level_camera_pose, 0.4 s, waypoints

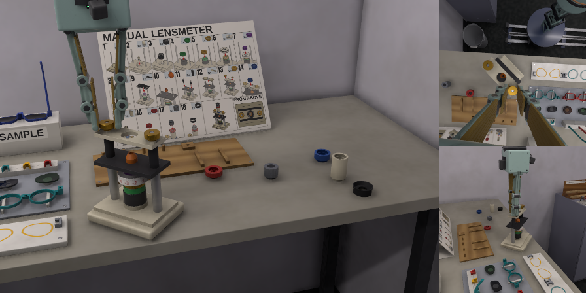R -212 343 878, 0 100 0, -98 0 -19, 26. Base. Camera 547, 0 42 91, 100 1 0
R447586470500600500402500481026 B500500500

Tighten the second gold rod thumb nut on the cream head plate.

R447586470500600500411500546000
